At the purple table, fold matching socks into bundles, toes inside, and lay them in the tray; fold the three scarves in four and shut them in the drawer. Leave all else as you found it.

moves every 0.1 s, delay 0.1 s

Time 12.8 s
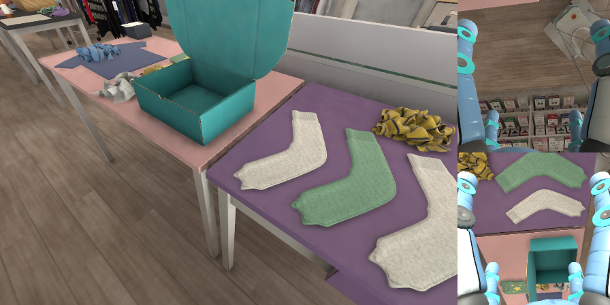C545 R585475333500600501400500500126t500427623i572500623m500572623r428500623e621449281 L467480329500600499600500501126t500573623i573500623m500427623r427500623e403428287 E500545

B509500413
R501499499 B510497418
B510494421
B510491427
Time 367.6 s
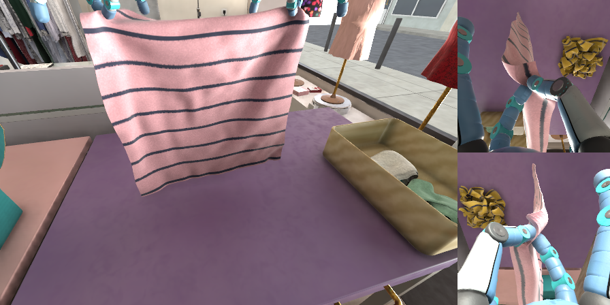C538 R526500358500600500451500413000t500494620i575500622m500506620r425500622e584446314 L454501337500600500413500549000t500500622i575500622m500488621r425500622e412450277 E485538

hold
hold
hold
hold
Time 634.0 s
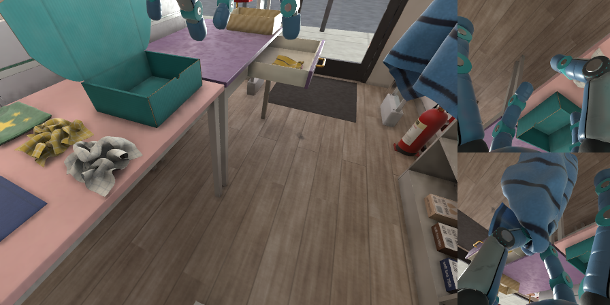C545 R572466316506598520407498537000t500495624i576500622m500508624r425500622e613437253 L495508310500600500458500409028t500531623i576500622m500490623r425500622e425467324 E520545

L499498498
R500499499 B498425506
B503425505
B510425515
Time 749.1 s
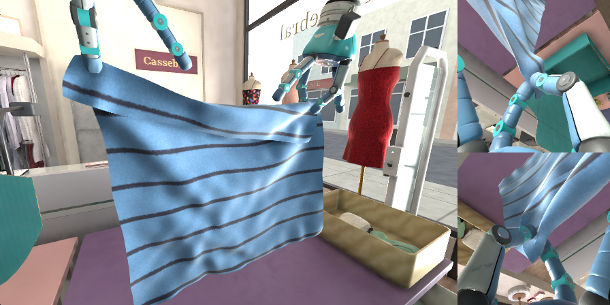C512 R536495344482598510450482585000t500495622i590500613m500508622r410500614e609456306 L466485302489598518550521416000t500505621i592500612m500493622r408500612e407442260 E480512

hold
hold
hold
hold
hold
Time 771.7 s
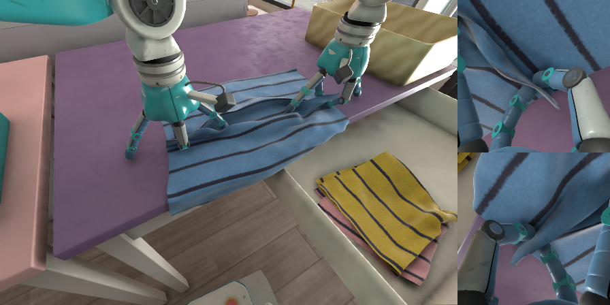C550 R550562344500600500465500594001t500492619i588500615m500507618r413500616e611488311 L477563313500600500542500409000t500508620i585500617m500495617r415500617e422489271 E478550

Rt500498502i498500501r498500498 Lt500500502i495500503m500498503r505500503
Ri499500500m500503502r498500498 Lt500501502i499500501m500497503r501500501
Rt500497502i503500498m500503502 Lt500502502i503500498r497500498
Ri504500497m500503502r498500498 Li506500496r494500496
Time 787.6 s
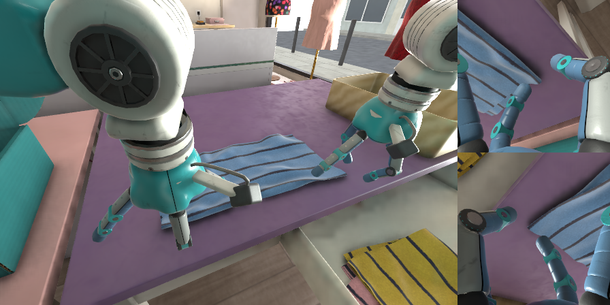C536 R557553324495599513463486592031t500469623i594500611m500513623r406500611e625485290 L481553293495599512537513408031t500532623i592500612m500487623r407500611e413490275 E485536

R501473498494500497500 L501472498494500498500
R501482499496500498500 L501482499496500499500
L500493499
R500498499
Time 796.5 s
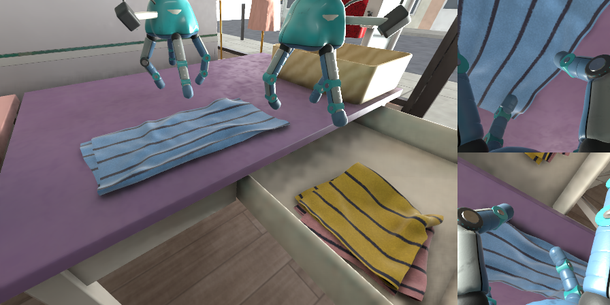C538 R525529328499600500406499466057t500465623i590500614m500535623r406500610e589485296 L475529348500600500406500466058t500535623i593500612m500464623r404500609e423484298 E500538

R470501494 L493504505
R471502493 L494504505
R472502493500499500500 L495504505
R471502494 L494504505
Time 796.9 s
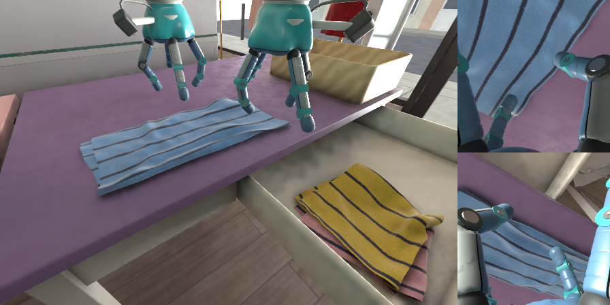C538 R513530326500600500406499466057t500465623i590500614m500535623r406500610e579486297 L472531350500600500406500466058t500535623i593500612m500464623r404500609e423484298 E500538

R471502494 L494504505
R471502494501500500500 L494504506
R471502494 L495504505501499500500
R473504495 L495505504
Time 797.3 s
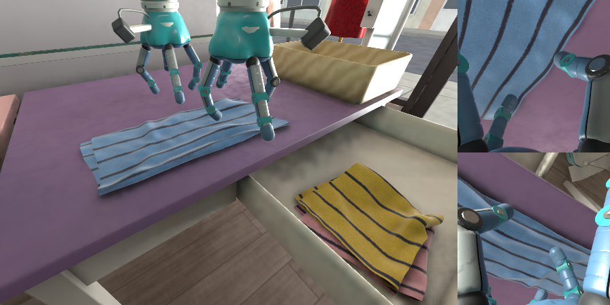C538 R500531324500600500406500465057t500465623i590500614m500535623r406500610e568486298 L470533353500600500406500466058t500535623i593500612m500464623r404500609e423484298 E500538

R480512501 L497511502
R487520506 L501516499
R490525508 L503519497
R491522508 L502518497
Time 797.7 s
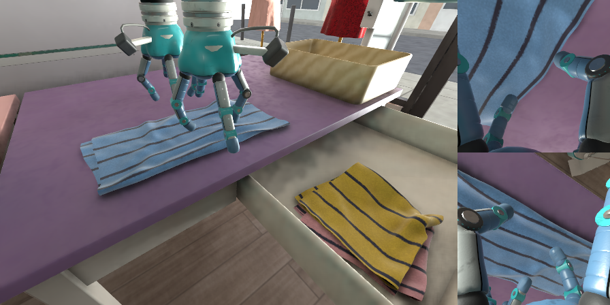C538 R491537324500600500406500465057t500465623i590500614m500535623r406500610e558488297 L469539354500600500406500465058t500535623i593500612m500464623r404500609e424486297 E500538

R495513504 L501510498
hold
R500499499 L500499499
hold
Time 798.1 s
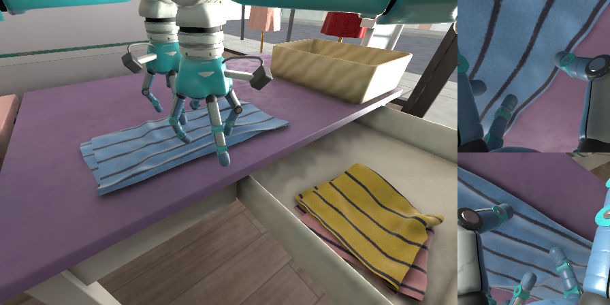C538 R489544327500600500406500465057t500465623i590500614m500535623r406500610e554490296 L469544354500600500406500465058t500535623i593500612m500464623r404500609e425489296 E500538

hold
L500498499
R500502500 L500501499
R500507500 L500507498
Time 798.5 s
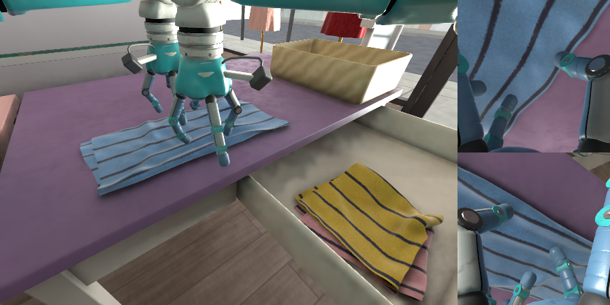C538 R489544327500600500406500465057t500465623i590500614m500535623r406500610e554490296 L469544354500600500406500465058t500535623i593500612m500464623r404500609e424489296 E500538

R499510500 L501510498
R499509500 L501509499
R499506499 L501506499
R500504499 L500504499
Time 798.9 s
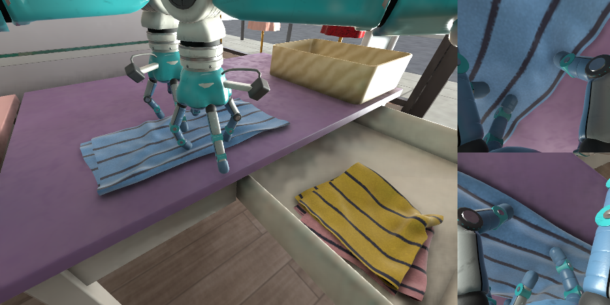C538 R488548327500600500406500465057t500465623i590500614m500535623r406500610e553492295 L469548353500600500406500465058t500535623i593500612m500464623r404500609e425491296 E500538

R500503499 L500503499
R500503499 L500503499
R500502499 L500502499
hold
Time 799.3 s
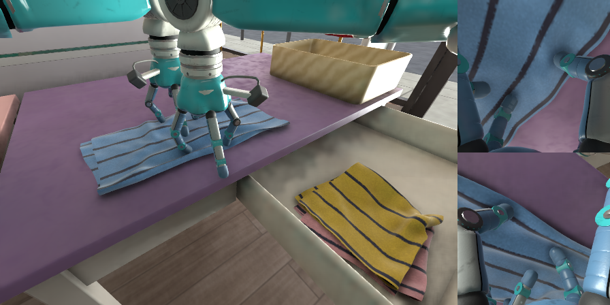C538 R488550327500600500406500465057t500465623i590500614m500535623r406500610e553493295 L469550353500600500406500465058t500535623i593500612m500464623r404500609e426492295 E500538

hold
R501501499m500501500 L500500499
R501502499 L500501499
Rt500499500
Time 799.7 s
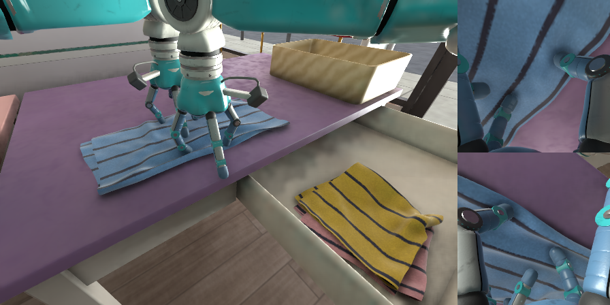C538 R488550327500600500406500465057t500465623i590500614m500535623r406500610e553493295 L469551354500600501406500465058t500535623i593500612m500464623r404500609e426492295 E500538

hold
hold
L500502499
Rm500501501 L500503499
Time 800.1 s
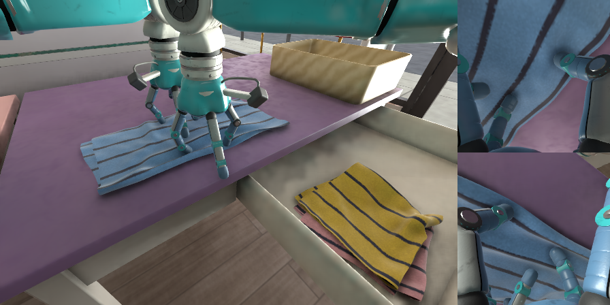C538 R488550327500600501406500465058t500465623i590500614m500536623r406500610e553493295 L470551354500600501406500465058t500536623i593500612m500464623r404500609e426492296 E500538

hold
hold
Rt500508500i506500494m500493500r498500498 Lt500492500m500508501
Rt500512500m500488500 Lt500488500m500511500
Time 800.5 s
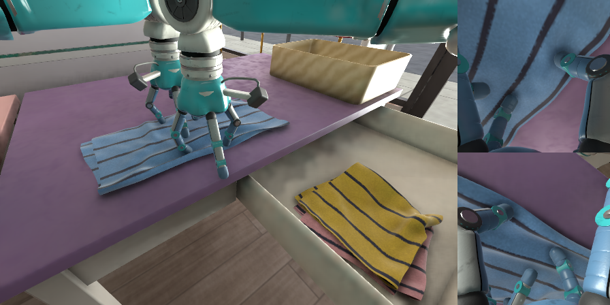C538 R488550327500600501406500465058t500465623i590500614m500535623r406500610e553493295 L470551354500600501406500465058t500536623i593500612m500465623r404500609e426492296 E500538

Rt500512500 Lt500488500m500512500
R500502500t500512500m500488500 Lt500488500m500512500
Rt500504499m500494498r498500498 Lt500496498m500506498
Rt500513494i502500498m500481491r500500499 L499503499499500500500t500486494i501500499m500519492r502500502
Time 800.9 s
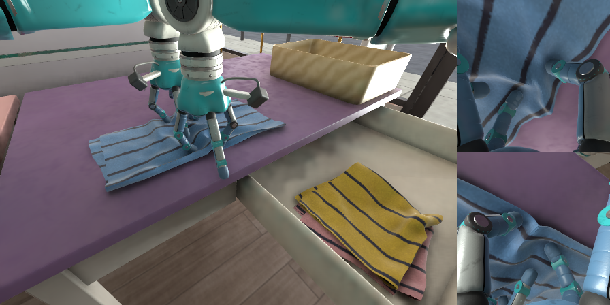C538 R488550327500600501406500465034t500477623i592500612m500525623r406500611e553493295 L470551354500600501406500465035t500524623i593500612m500475623r404500609e426492296 E500538

Rt500521488i499500501m500470482r503500502 Lt500479489i499500501m500530483r505500504
Rt500521488i497500503m500471482r505500504 Lt500479489i496500503m500529482r505500504
Rt500513493i496500503m500483490r504500503 Li496500503m500518489r505500504
Rt500508496i496500503m500489495r503500502 Lt500492496i495500503m500511494r505500504
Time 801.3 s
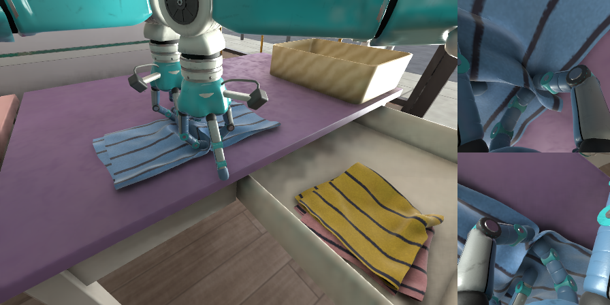C538 R488551327500600500406500465000t500492616i590500614m500505614r411500615e553493294 L469552353500600500406500465000t500508616i591500613m500495615r408500612e426492295 E500538

Rt500507497i496500503m500491496r502500501 Lt500494498i495500503m500508497r505500504
Rt500506498m500493498 L500499500t500495499i495500503m500505499r506500504
Rt500504500m500497501r499500499 Lt500497500i494500503m500502501r506500504
Rt500503500m500500502 Lt500497501i494500503m500500502
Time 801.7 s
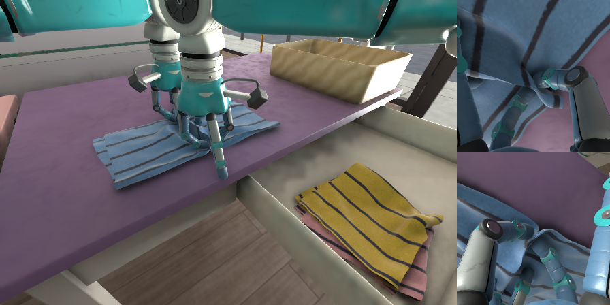C538 R488551327500600500406500465000t500491619i586500617m500505615r418500619e553493295 L469552353500600500406500465000t500509619i585500617m500495616r413500616e426492295 E500538

Rt500502501m500501503r497500498 Lt500498501i495500503m500499503r504500502
Rt500501501i501500499m500501503r495500497 Lt500500502m500498503r501500501
Ri502500498m500502503r494500496 Li501500499m500498502r499500499
Rt500499501i504500497m500502502r493500495 Li505500497m500498502r497500498
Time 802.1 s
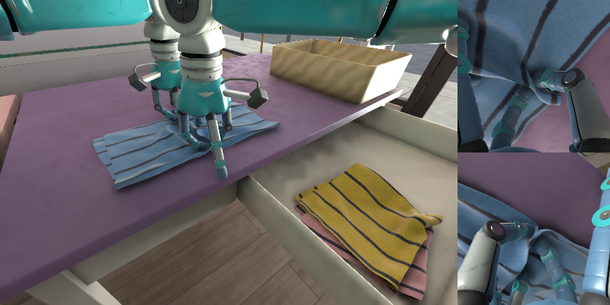C538 R488551327500600500406500465002t500492620i585500618m500507620r418500620e553493295 L470551354500600500406500465001t500507620i579500620m500493620r418500619e426492296 E500538

Rt500498502i506500495m500502501r493500495 Lt500502502i508500495m500498502r493500495
Ri508500494m500502501r493500495 Lt500503502i508500495m500498502r491500493
Rm500502501r493500495 Li507500495r490500493
Ri507500494m500502501r495500496 Li506500496r493500494
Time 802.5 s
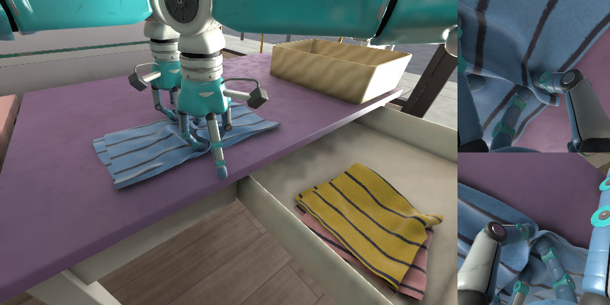C538 R488551327500600500406500465003t500493621i586500617m500509621r412500616e553493295 L470551354500600500406500465002t500507621i585500617m500492621r414500617e426492296 E500538

Ri506500495r496500497 Li505500496m500497501r494500495
Rt500497501i506500495m500502501r497500497 Li504500497
Li503500498
Rr498500498 Lt500490496m500510495r496500497
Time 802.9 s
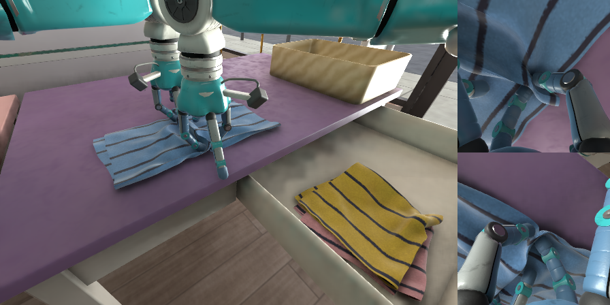C538 R488551327500600500406500465004t500492621i590500614m500509621r407500612e553493295 L470551354500600500406500465003t500508621i591500612m500491621r409500613e426492296 E500538

Rr499500499
Ri504500497
Rm500502501 L500501499m500510495
hold
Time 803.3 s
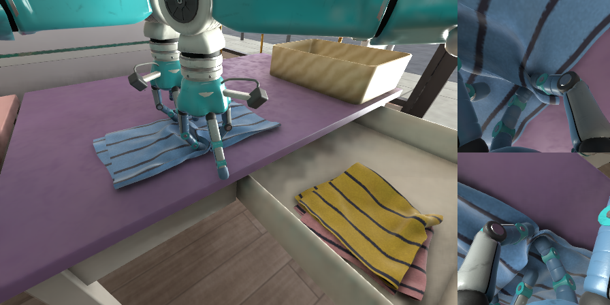C538 R488551327500600500406500465005t500491621i592500612m500510621r406500610e553493295 L470551354500600500406500465000t500505621i593500611m500491621r406500611e426492296 E500538

Rt500498502
Rr499500499
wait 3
Rt500510495m500490495
hold
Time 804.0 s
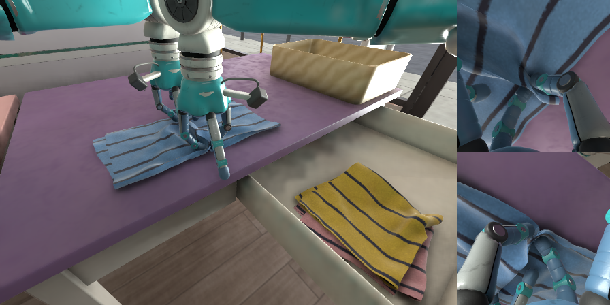C538 R488551327500600500406500465005t500492622i595500609m500510622r405500609e553493295 L470551354500600500406500465000t500505621i593500611m500491621r405500610e426492296 E500538

Rt500509496m500490495
Rm500490495
hold
hold
hold
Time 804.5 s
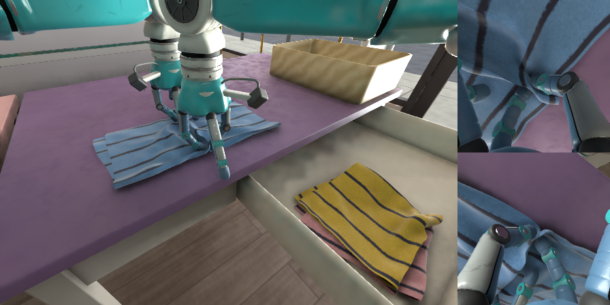C538 R488551327500600500406500465001t500495621i595500609m500509621r405500609e553493295 L469551354500600500406500465000t500505621i593500611m500491621r405500610e426492296 E500538

hold
hold
R500498499 L500499499
R501496499 L500496499
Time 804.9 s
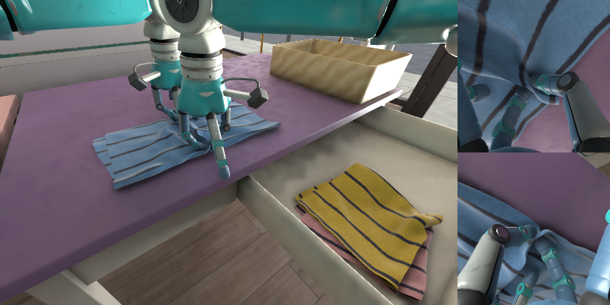C538 R488551327500600500406500465001t500495621i595500609m500509621r405500609e553493295 L469551354500600500406500465000t500505621i593500611m500491621r405500610e426492296 E500538

R501494499 L500493500t500493496
R500493499 L500491500
R500493499 L500492499
R500492499 L500492499
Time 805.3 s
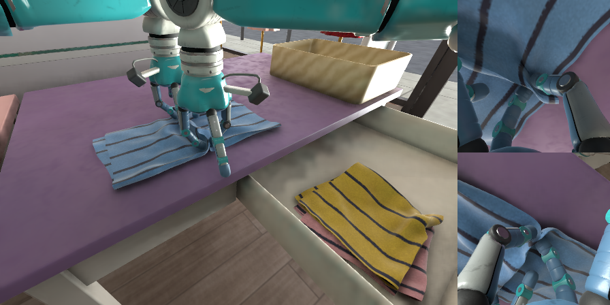C538 R489549327500600500406500465000t500496621i595500609m500509622r405500609e553492295 L469549354500600500406500465000t500505621i593500611m500491622r405500610e426491296 E500538

R500490499 L500489500
R500487498 L500486500
R500484498 L500484500
R500484499 L499484499
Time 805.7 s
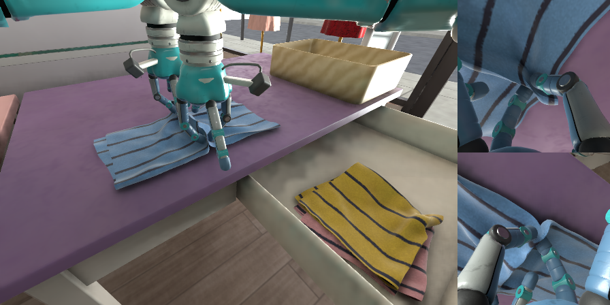C538 R489545327500600500406500465000t500496621i595500609m500509622r405500609e554491296 L469545354500600500406500465000t500505621i593500611m500491622r405500610e425490296 E500538

R501484499 L499484499
R501484499 L500484499
R500484499 L500483499
R500485499 L500484500
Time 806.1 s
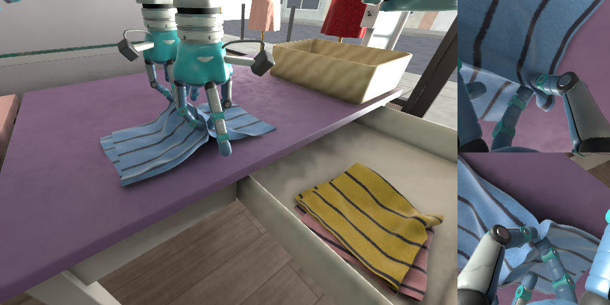C538 R489538327500600500406500465000t500496621i595500609m500509622r405500609e555488297 L469539354500600500406500465000t500505621i593500611m500491622r405500610e424487297 E500538

R500490499 L500490500
hold
hold
hold
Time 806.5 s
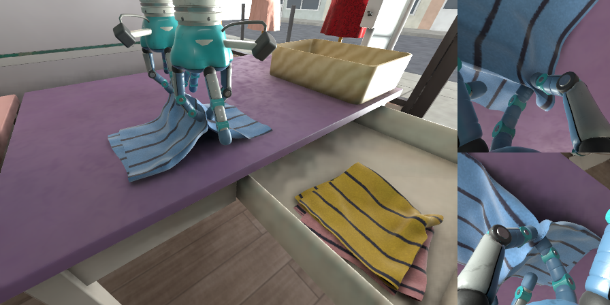C538 R489535327500600500406500465000t500496621i595500609m500509622r405500609e555486297 L469535354500600500406500465000t500505621i593500611m500491622r405500610e424485298 E500538

R500491498 L500491499
R500482498 L500483499
R500479499 L500479499
R500480499 L499479499
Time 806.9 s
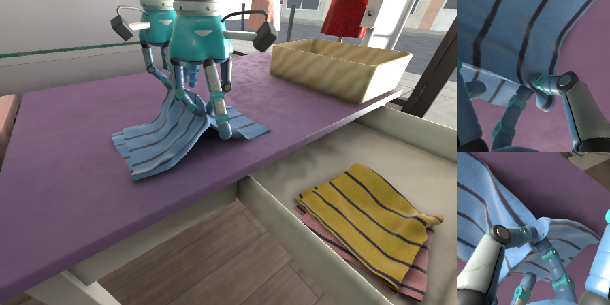C538 R489531327500600500406500465000t500496621i595500609m500509622r405500609e555484298 L469531354500600500406500465000t500505621i593500611m500491622r405500610e424484298 E500538

R501480499 L500479499
R501480499 L500480499
R501480499e500487503 L500480499
R500480499 L500480499
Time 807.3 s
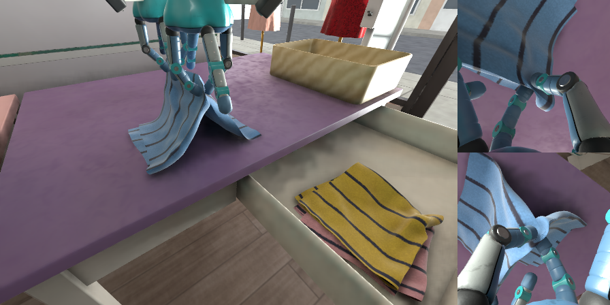C538 R489523327500600500406500465000t500496621i595500609m500509622r405500609e555480299 L469523354500600500406500465000t500505621i593500611m500491622r405500610e423480299 E500538

R500480500500499499500 L500479500
R502481501e501485502 L501480500500499500500
R503481502500498500500e503481503 L501481501500498500500
R504481503e502482503 L502481502500498500500
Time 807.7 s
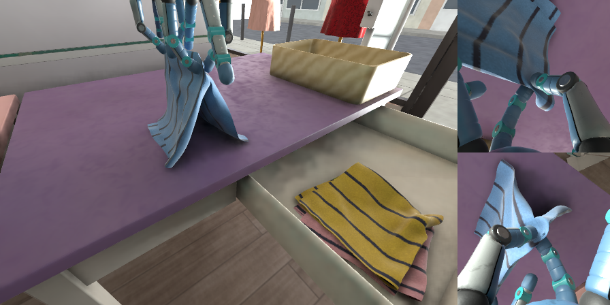C538 R489515327500600500407500464000t500496621i595500609m500509622r405500609e555474300 L469514354500600500407500464000t500505621i593500611m500491622r405500610e424475300 E500538

R504481504500498500500 L502481502500498500500
R504481504500497500500 L501481502500498500500
R504480504e502484501 L501480503500497500500
R504482503500498500500e502482501 L502482502
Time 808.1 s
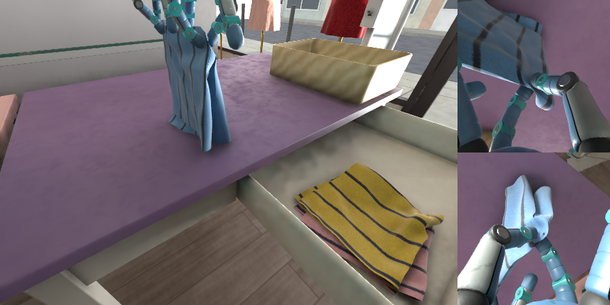C538 R491506329500600500408500461000t500496621i595500609m500509622r405500609e556467301 L470507356500600500408500462000t500505621i593500611m500491622r405500610e426470300 E500538

R502489501e502489500 L502489500501499500500
R500496500e500496500 L500495500
L499498500
hold
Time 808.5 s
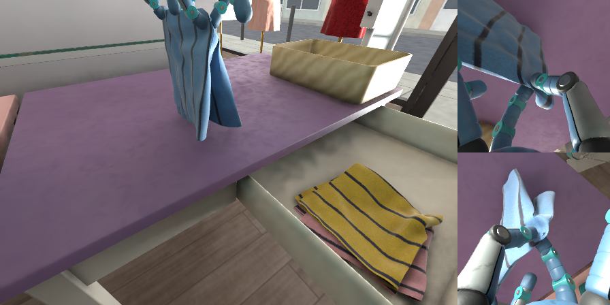C538 R492502330500600500409500459000t500496621i595500609m500509622r405500609e556462301 L470502356500600500409500459000t500505621i593500611m500491622r405500610e428467301 E500538

hold
hold
hold
hold
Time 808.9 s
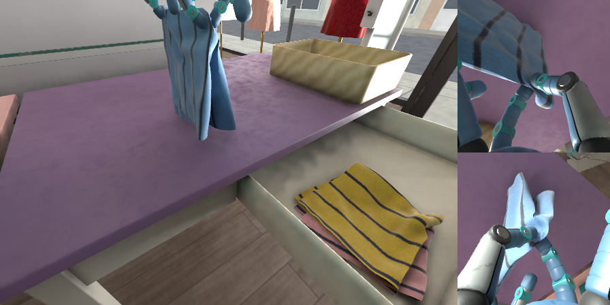C538 R492502330500600500409500459000t500496621i595500609m500509622r405500609e556462301 L470502357500600500409500460000t500505621i593500611m500491622r405500610e428467301 E500538

hold
hold
hold
hold
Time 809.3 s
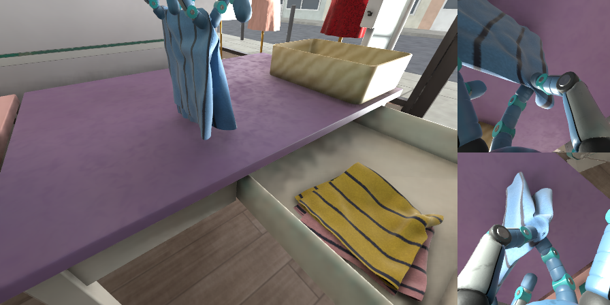C538 R492502330500600500409500459000t500496621i595500609m500509622r405500609e556462301 L470502357500600500409500460000t500505621i593500611m500491622r405500610e428467301 E500538

hold
hold
hold
hold
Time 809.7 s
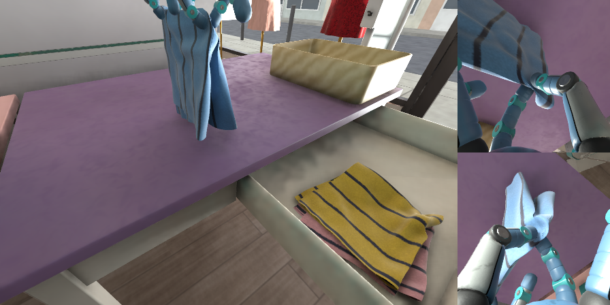C538 R492502330500600500409500459000t500496621i595500609m500509622r405500609e556462301 L470502357500600500409500460000t500505621i593500611m500491622r405500610e428467301 E500538

hold
hold
hold
hold
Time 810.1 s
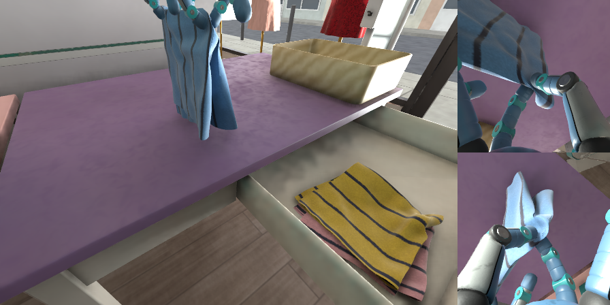C538 R492502330500600500409500459000t500496621i595500609m500509622r405500609e556462301 L470502357500600500409500460000t500505621i593500611m500491622r405500610e428467301 E500538

hold
hold
hold
R504498500500494500500 L499498496500494500500e494496500
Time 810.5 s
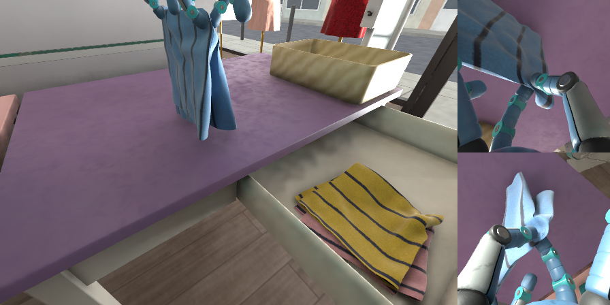C538 R492502330500600500409500459000t500496621i595500609m500509622r405500609e556462301 L470502357500600500409500460000t500505621i593500611m500491622r405500610e428467301 E500538

R508498502500489500500 L498499492500488500500e488495500
R509499503500487500500 L497498491500487500500e487495500
R508500502500486500500 L497499491500487500500e488495500
R508499502500486500500 L498498491500486500500e489496499
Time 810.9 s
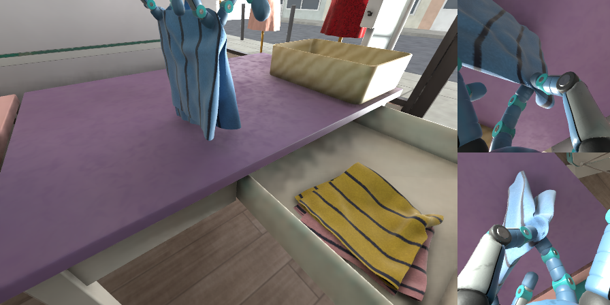C538 R494502332500600500415500447000t500496621i595500609m500509622r405500609e559462301 L470502354500600500415500447000t500505621i593500611m500491622r405500610e424465301 E500538

R508498503500487500500 L498498491500486500500e490496499
R507498504500487500500 L498499491500487500500e491499499
R507499504500487500500 L499499490500487500500e490500498
R507499504500486500500 L499499490500486500500e490498498
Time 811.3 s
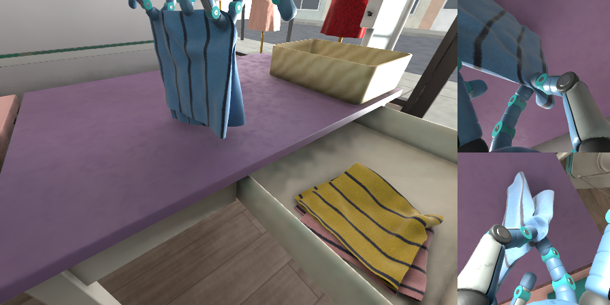C538 R498502333500600500428500431000t500496621i595500609m500509622r405500609e561462301 L469502351500600500428500431000t500505621i593500611m500491622r405500610e419464300 E500538

R506498504500486500500 L500498490500487500500e492494499
R506498504500487500500 L500498490500487499500e492497499
R505499504500487500500 L500499489500487499500
R505499504500487501500 L501499490500486500500
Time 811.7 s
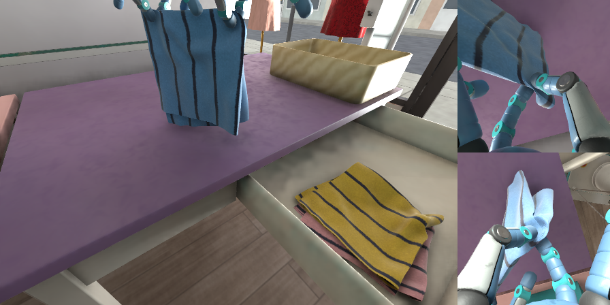C538 R501502336500600500444500417000t500496621i595500609m500509622r405500609e563462301 L469502346500600500444500417000t500505621i593500611m500491622r405500610e415462300 E500538

R505499504501487501500 L502499490500487500500e495497499
R505498505501486500500 L502499489500487500500e494492499
R504499505500486500500 L501498489500487500500e493495498
R503499504500487500500 L502499489500487500500e496501499
